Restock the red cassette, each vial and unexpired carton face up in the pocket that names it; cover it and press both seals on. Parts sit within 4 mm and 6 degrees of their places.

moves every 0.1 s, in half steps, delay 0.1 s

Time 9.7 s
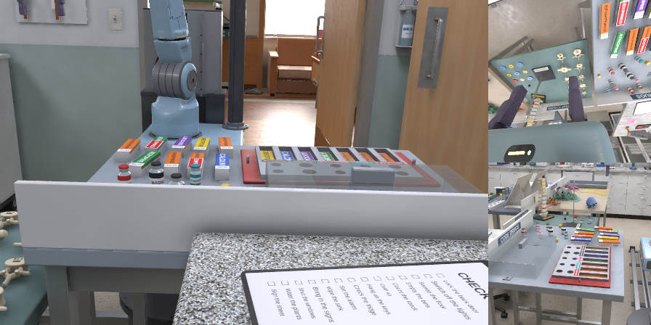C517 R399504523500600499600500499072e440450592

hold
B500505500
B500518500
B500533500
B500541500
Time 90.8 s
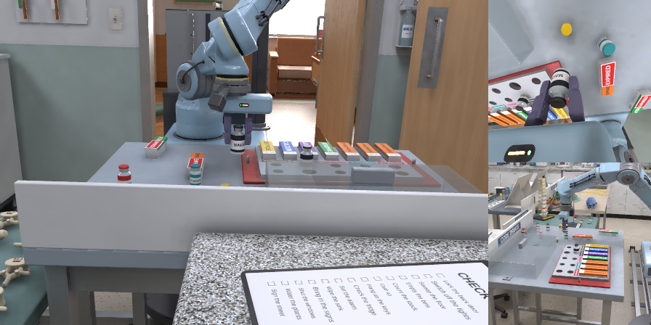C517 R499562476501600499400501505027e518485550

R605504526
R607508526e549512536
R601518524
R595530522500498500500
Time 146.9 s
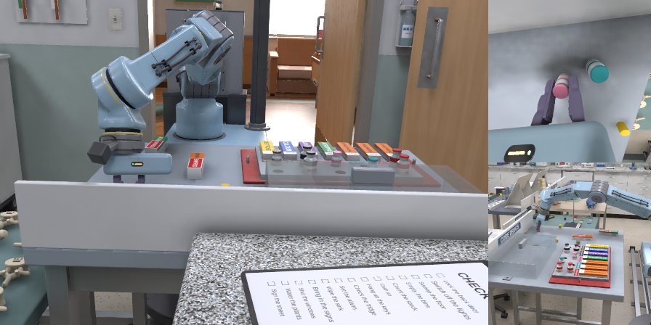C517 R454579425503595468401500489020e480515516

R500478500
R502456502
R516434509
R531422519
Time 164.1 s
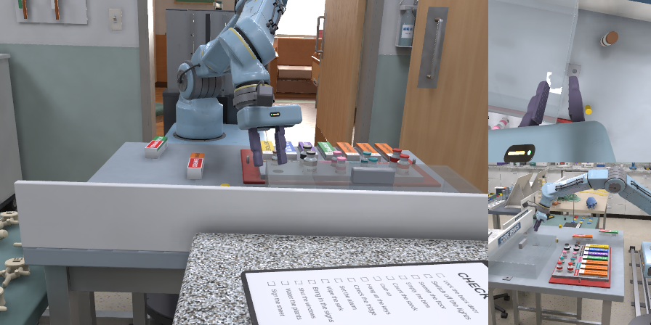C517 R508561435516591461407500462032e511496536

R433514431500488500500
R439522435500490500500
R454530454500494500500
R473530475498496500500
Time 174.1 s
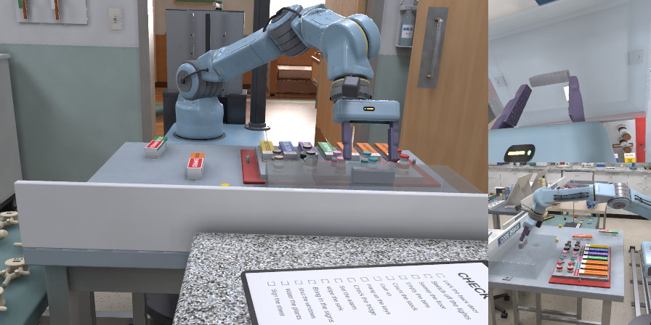C517 R547557438501590456400501501071e530510541

R500502500
R502504498
R504508498
R502510498
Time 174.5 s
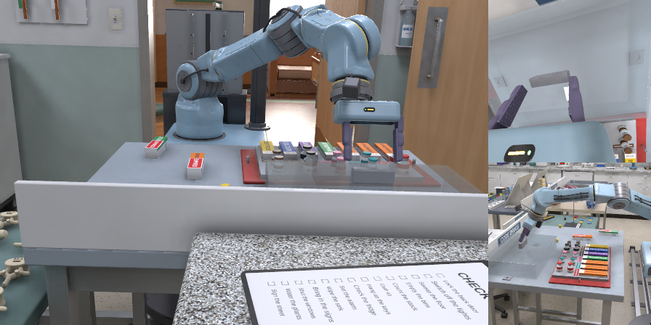C517 R547557438501590456400501501072e530510541

R500510498
R500510498
R500510498
R500510498
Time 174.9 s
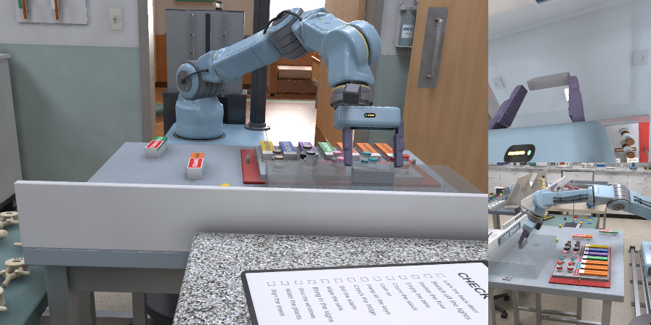C517 R547560438501590456400501501072e531512540

R500510498
R500510498
R500510498
R500510496500502500500
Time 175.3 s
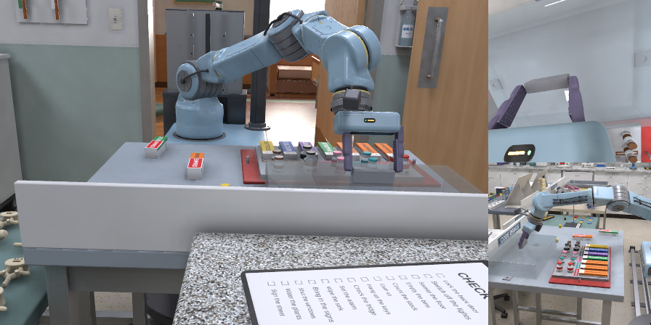C517 R547562437501590456400501501072e531513540

R500510496
R500508498
R498508498
hold
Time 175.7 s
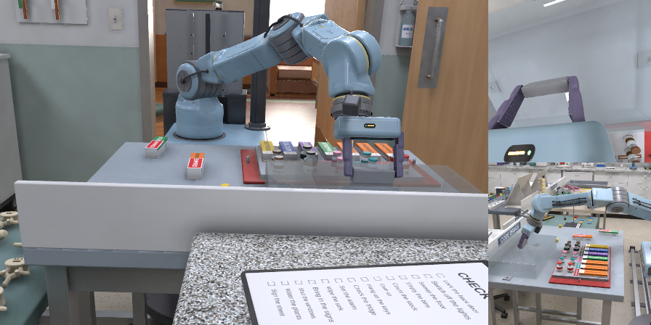C517 R548564437500590456400501502072e531514539

R500504500
hold
hold
R500500500500500500492
hold
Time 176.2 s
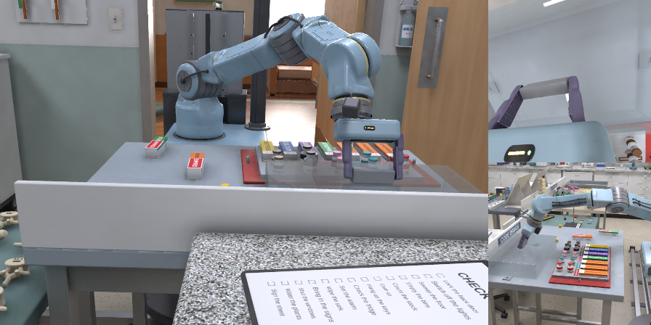C517 R548565437500590456400501502072e531515539

hold
hold
hold
R498484500500500500492
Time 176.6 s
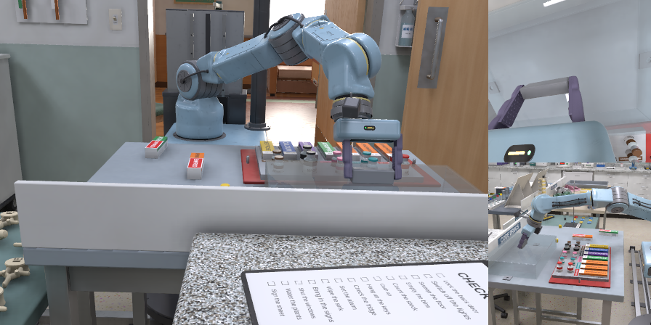C517 R548565437500590456400501502070e531515539

R498464500
R500438508
R501420518
R501420536
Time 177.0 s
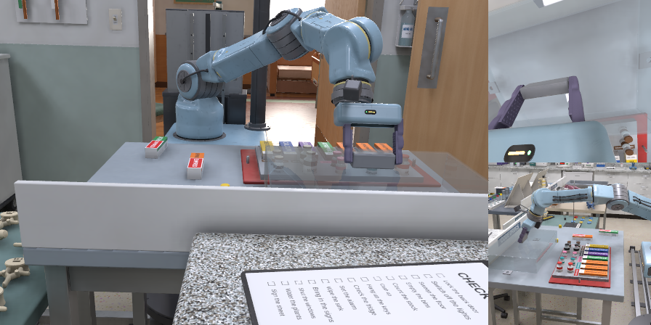C517 R547556438500590456400501502070e530512539

R498432552498498498500
R499448570
R499462580
R499476584
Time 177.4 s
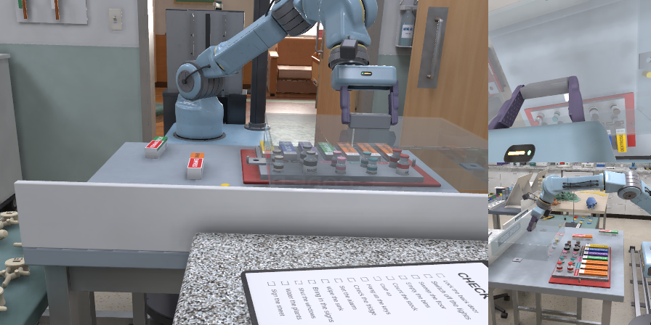C517 R547543450501589455400501501070e533498551

R498484586502498500500
R496492586
R496496586
R496498588500498500500
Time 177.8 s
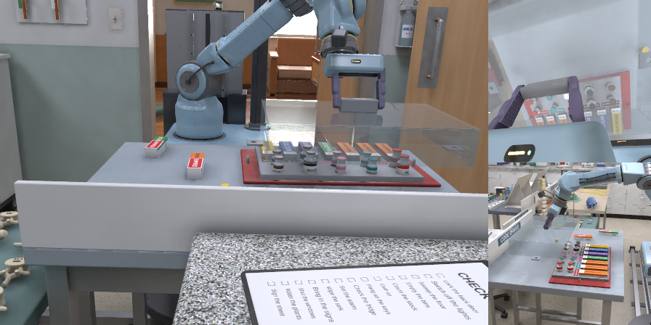C517 R546541468501590456400501500070e536486569

R496498586
R496502586
R498506586
R499510584500498500500
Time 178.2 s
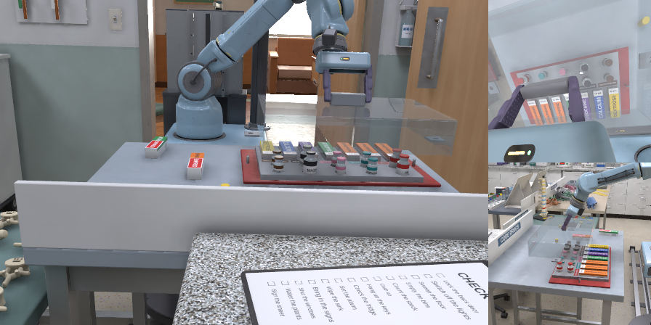C517 R545541488501590456400501499070e537478587

R497518580
R497534572
R500552558
R501556536
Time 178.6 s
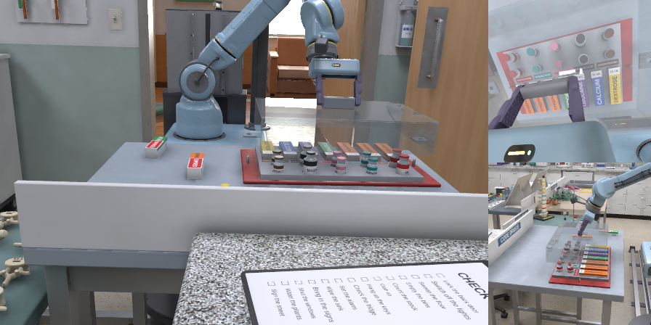C517 R545548504501590455400501498070e536474602

R499548516
R498530502
R500510500
hold
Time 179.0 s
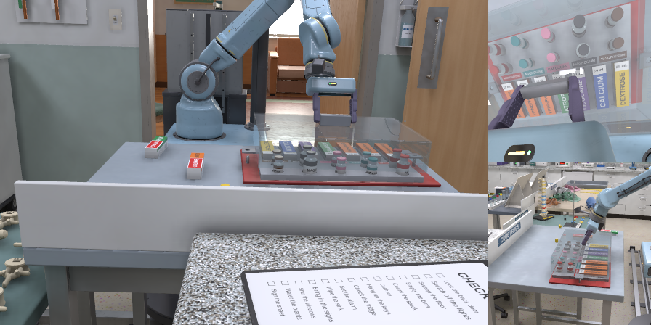C517 R544557507501590456400500498070e538475603

R500498500500498498500
hold
R500496500500500498500
hold
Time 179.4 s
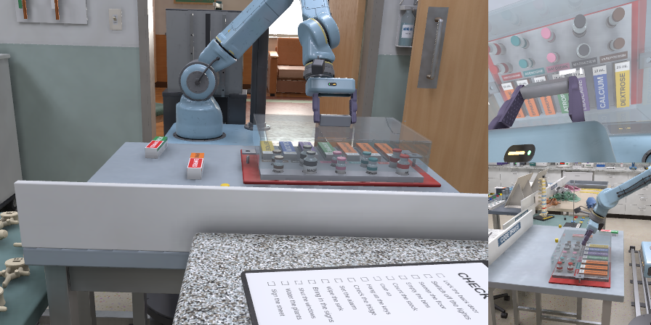C517 R544557507502590456400501497070e537475602

R500498502
R500502502498502498500
R500506500
R500508500
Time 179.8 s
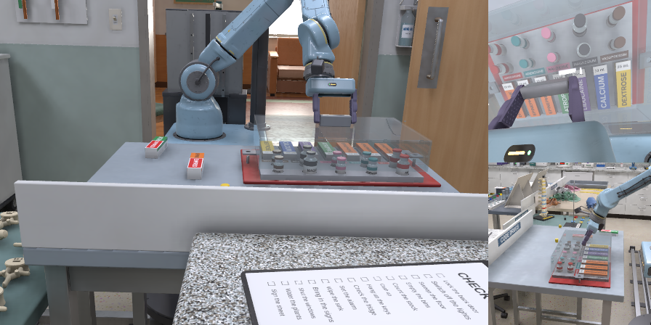C517 R545557507502589455400502498070e537475602

R498508500
R500508502
R500508502
R500508500
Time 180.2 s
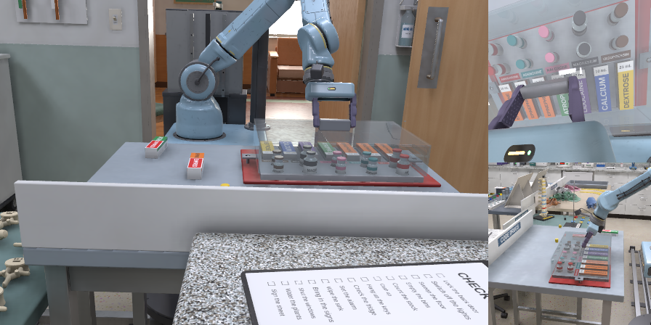C517 R544560507502589455400501498070e538475602

R500508500
R502508500
R500508502
R500508500
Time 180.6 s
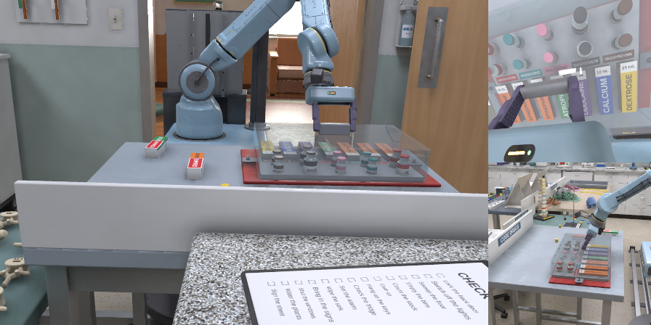C517 R545562507502589455400501498070e538476601

R500504500
hold
hold
R500502500500498500510
hold
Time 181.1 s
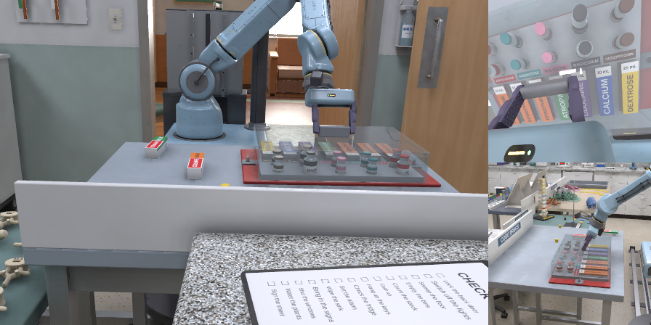C517 R545563507502590455400501498070e539477600

hold
R500498500
R498490500
R498470500
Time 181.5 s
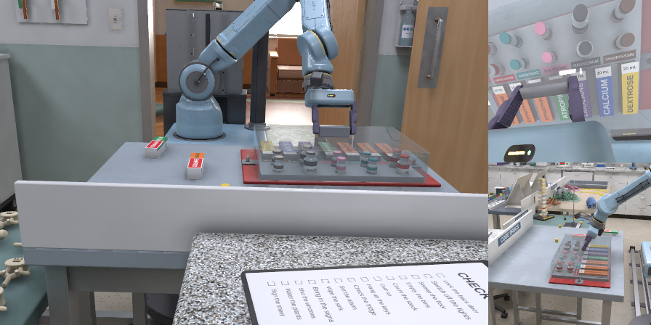C517 R544563507502590456400501498072e538476600

R490452498
R465444485504498500500
R435448469508494500500
R414466458510490500500
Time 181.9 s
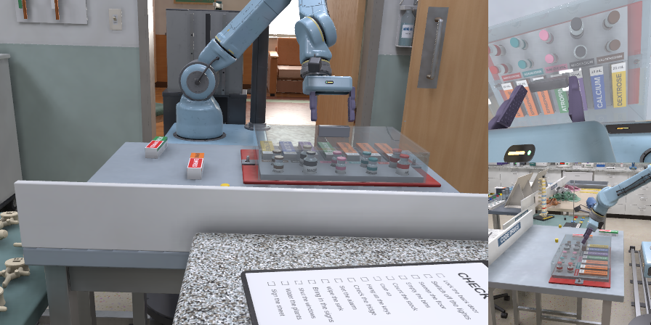C517 R541554506503590457400501497072e535473601

R406482456510490500500
R402492454512490500500
R402496454512490500500
R404500454510490502500
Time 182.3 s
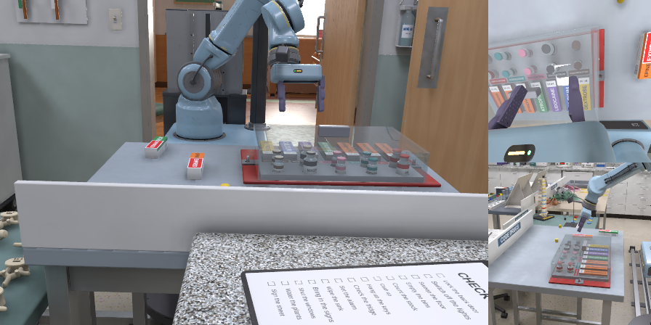C517 R521549496505593464401501489072e522466588

R404500456510490502500
R402500456512490502500
R402500454512490502500
R402502454512490502500
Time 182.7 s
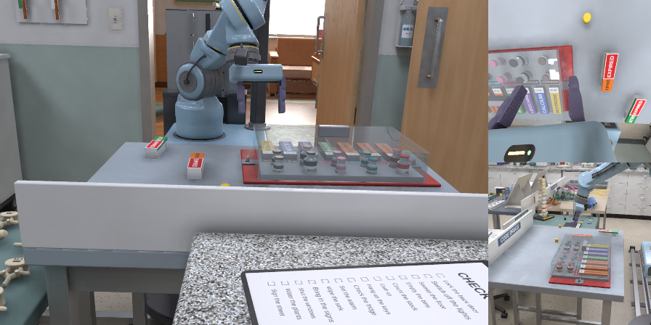C517 R500549486506596472402501482072e513466573

R402502454510490502500
R404500456510490502500
R404500456510490502500
R400500454510490502500
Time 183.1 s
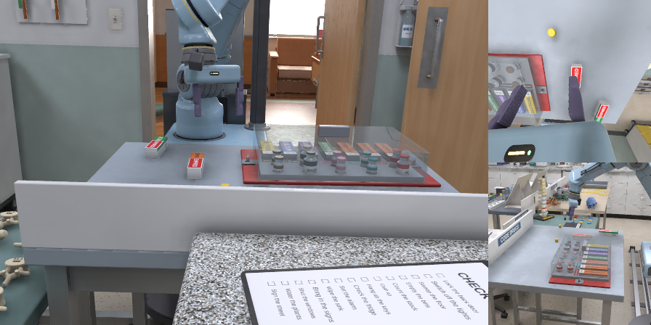C517 R478549476506598480403501474072e503470557

R402500454510488504500
R402502454510488504500
R404506456510490504500
R402514456510490504500
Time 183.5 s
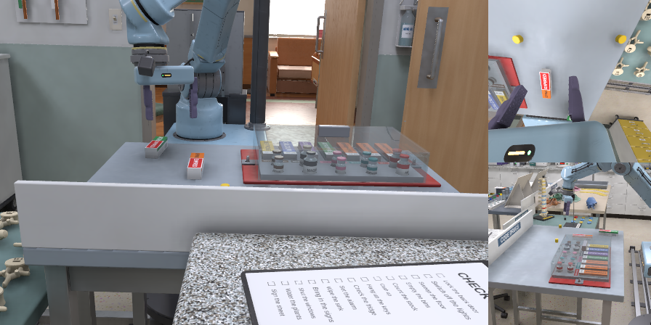C517 R457549466504599489406500466072e490478542

R404526456510490504500
R414546460508492504500
R427564467506492502500
R447580476504494502500
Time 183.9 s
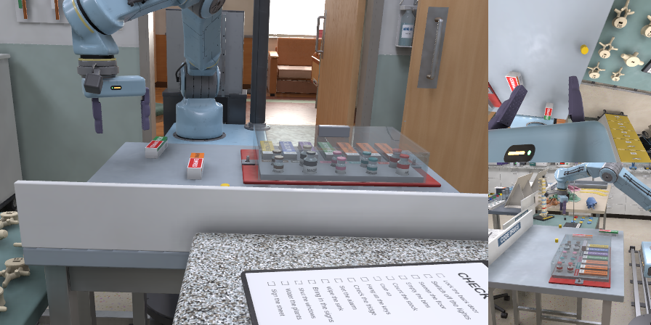C517 R436555457502600496409500459072e475491528

R467586485502496502500
R486570493
R494546498
R500524500
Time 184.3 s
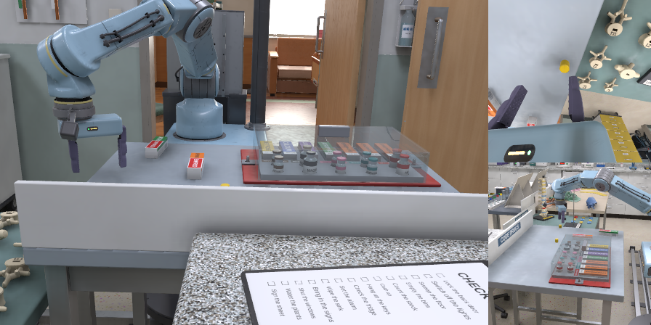C517 R428572453501600499410500456072e469502521

R500506500
hold
hold
R500500500502500500460
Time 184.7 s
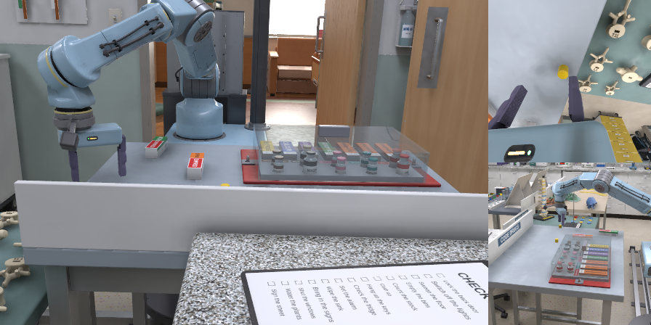C517 R428575453501600498410500456072e469504520

R500500500502500500460
R500500500500500500460
R502500500500500500466
hold
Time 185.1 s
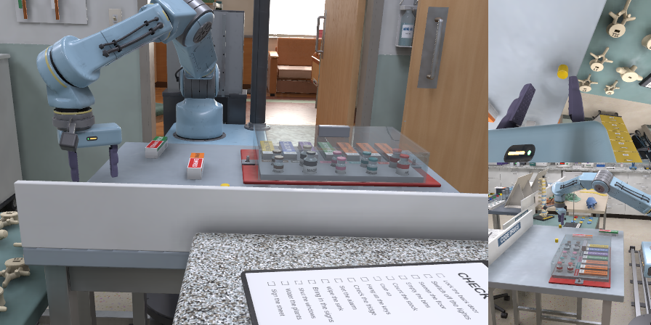C517 R428575453501600499410500456051e469504520

hold
R500504500
R498516500
R500528500
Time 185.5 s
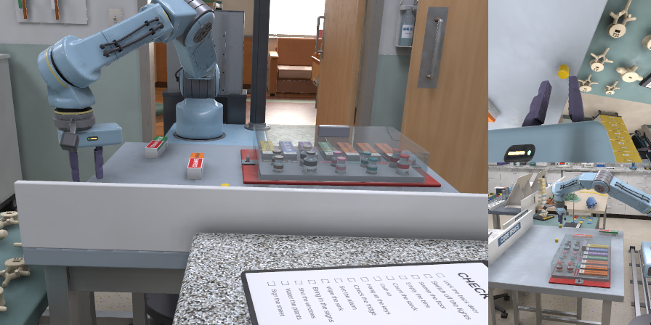C517 R428575453501600499410500456029e469504520

R502534500
R502528502
R500516502
hold
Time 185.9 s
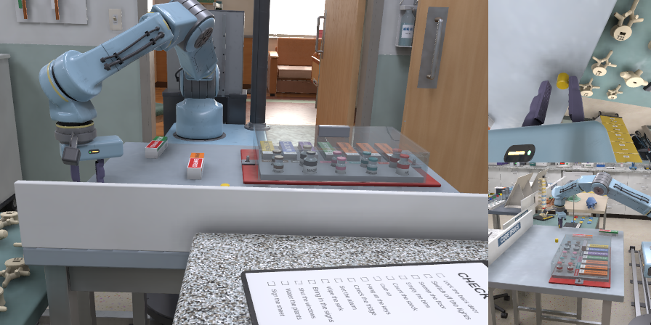C517 R428581453501600499410500456029e470507519

hold
R500498500500500500484
hold
hold
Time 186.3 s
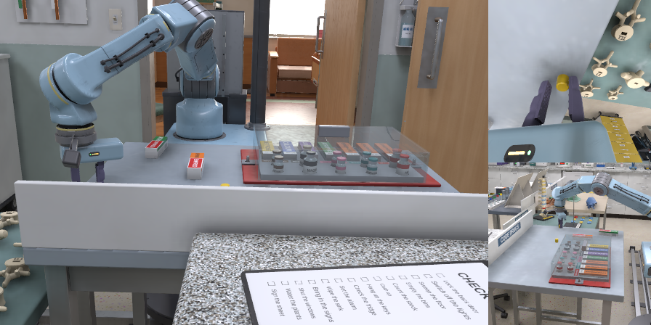C517 R428582453501600499410500456027e470507519

hold
hold
R500484500500500500496
R500462500
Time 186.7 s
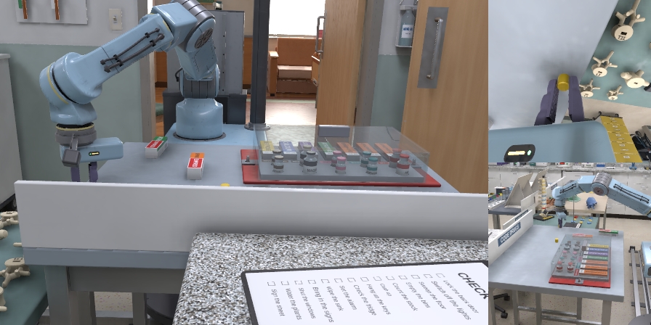C517 R428582453501600499410500456017e470507519

R502432500
R506410500
R514396503500498500500
R524394507500496500500
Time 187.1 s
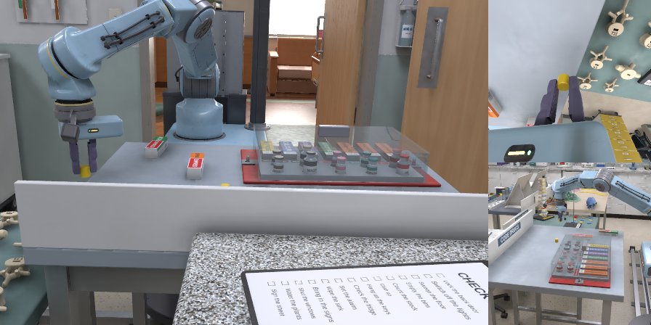C517 R429568453501600499410500456017e469501522

R538398510500494500500
R549408516500492500500
R565424521500488500500
R581438525500486500500
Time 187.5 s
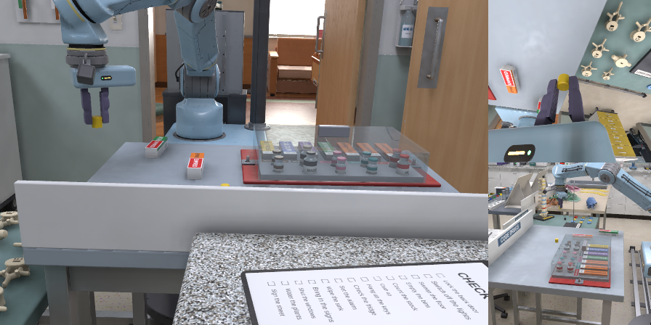C517 R436546455501600499412500452017e472490529

R595460528502484500500
R601478530502484500500
R605492532500484500500
R603498532500482500500
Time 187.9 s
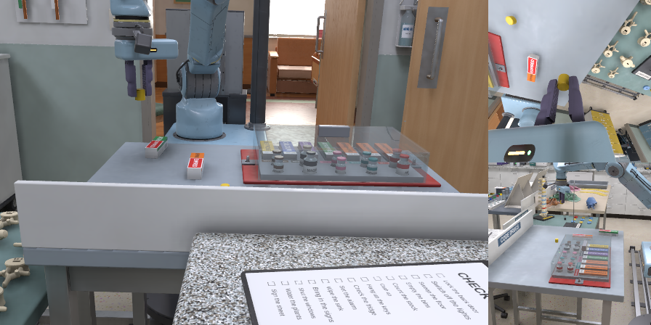C517 R456537462501600499419500442017e484480538

R605500532500482500500
R607500532500482500500
R605500532500482500500
R603500532500482500500e548488538
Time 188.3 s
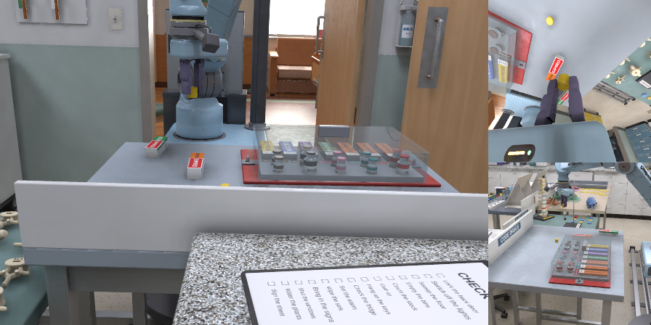C517 R479536469500600499427499431017e496475548

R603500532502482500500
R605498532500484500500
R605500532500484500500
R605500532500482500500
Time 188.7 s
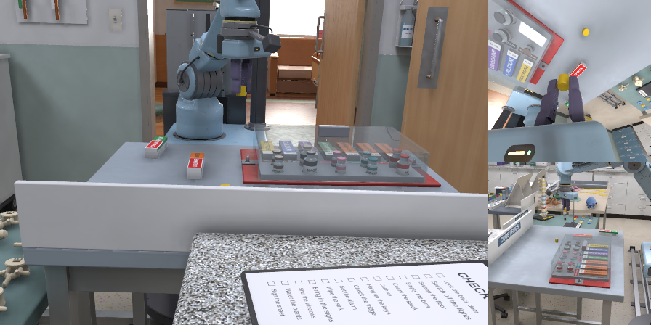C517 R502536476500600499437499422017e506472557

R605500532500482500500
R605500532500482498500
R605500532502482498500
R603500532502482500500
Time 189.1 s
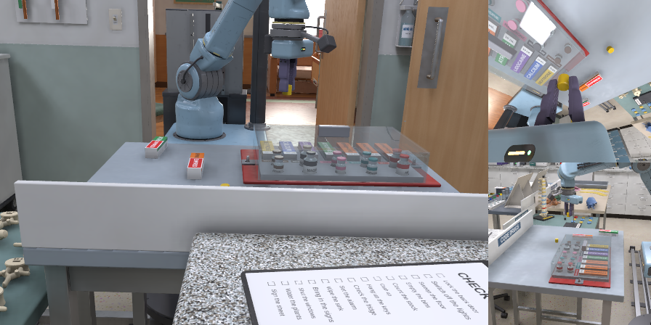C517 R525536484501600499448499415017e514472564

R605500532500482500500
R605502532500482500500
R607502532500482500500
R605500530500484500500
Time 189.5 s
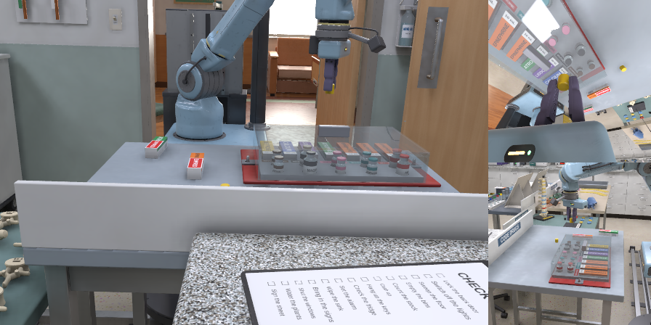C517 R547536491501600500460500408017e521475567

R605500532500482500500
R603502532500482498500
R603508532500482498500
R603516530500484500500
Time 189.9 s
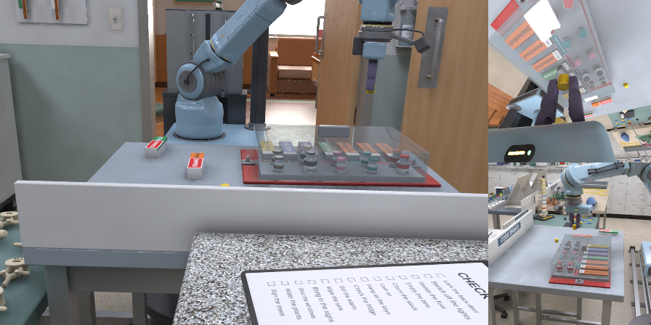C517 R571536498501600500473500404017e530480569

R597536528500484500500
R589556528500484500500
R571574523500488500500
R553590516500492500500
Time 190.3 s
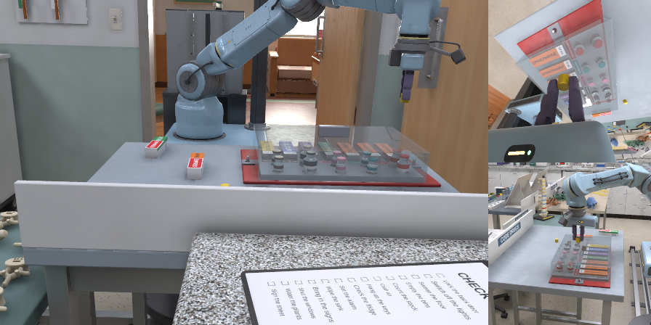C517 R592544505501600500485500401017e540491567

R536596511500494498500
R522600507500496498500
R512584504
R504562502500498500500
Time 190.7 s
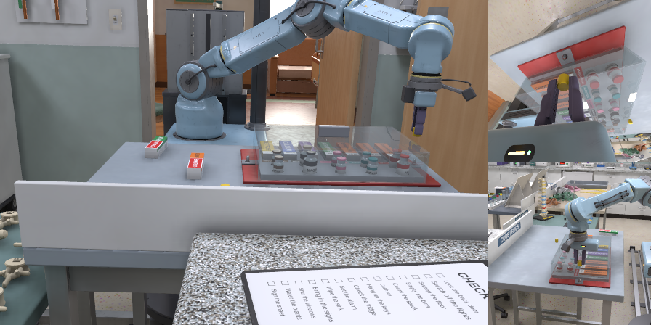C517 R600564507501600500489500401017e547501568

R500534500
hold
hold
hold
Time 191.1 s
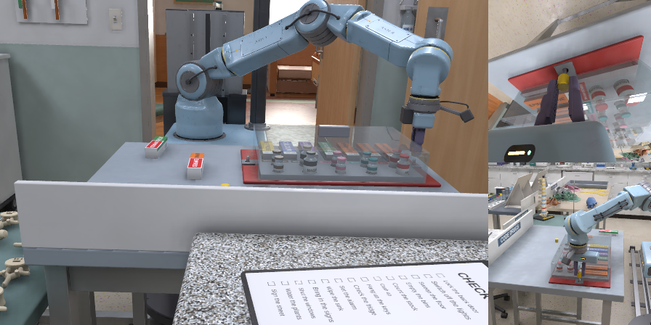C517 R601573508501600500490500400017e549505568

R500500500500500500490
R498502500
R498504500
R498506500
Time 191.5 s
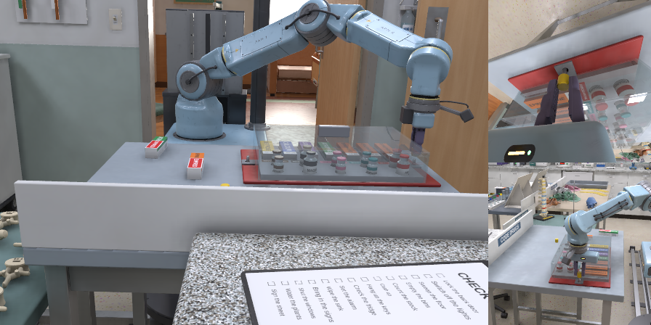C517 R601573508501600500490500400017e549505568

R500510500
R500510500
R500510500
R500510500
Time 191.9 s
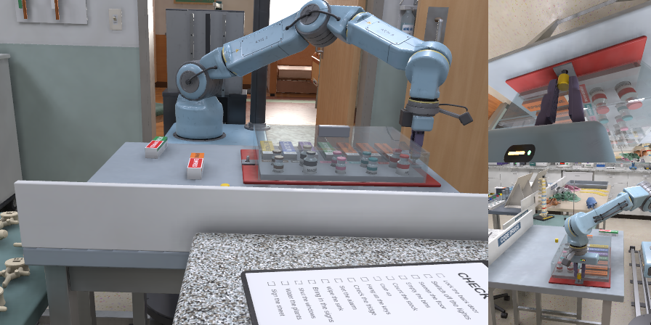C517 R601575507501600500490500400016e549506568

R500512500
R500512500
R500510500
R500506500
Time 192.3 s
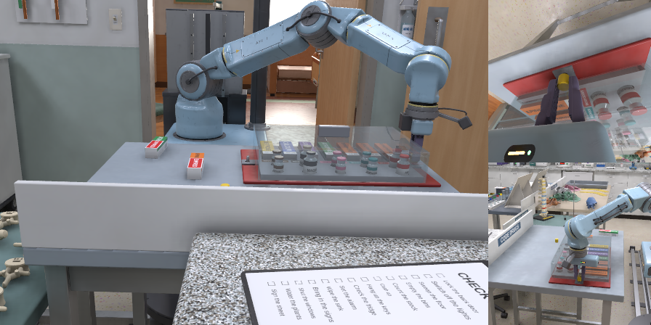C517 R601577508501600500490500400016e550506568

hold
hold
R498506500
R498512500
R498516500
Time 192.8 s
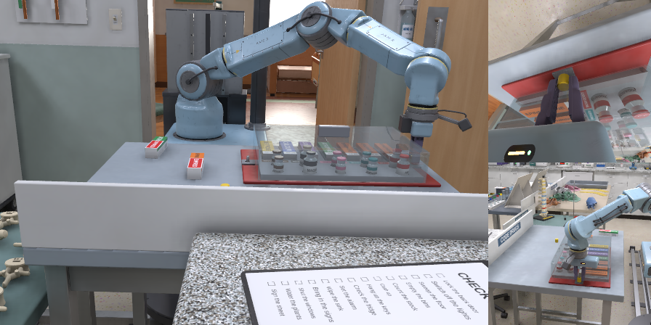C517 R601578508501600500490500400016e550507568

R500522500
R498526500
R498530500
hold
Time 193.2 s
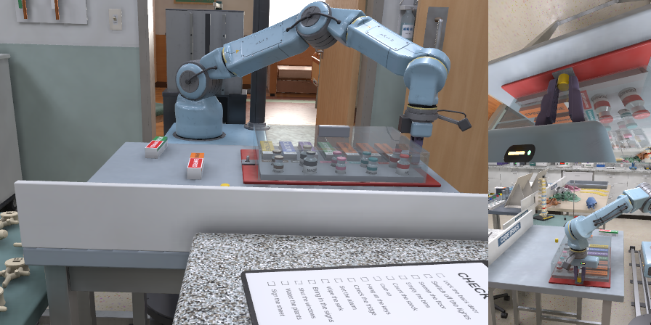C517 R601578508502600500490500400016e550507568

hold
R498528500
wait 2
R498520500
R498512500
R498504500
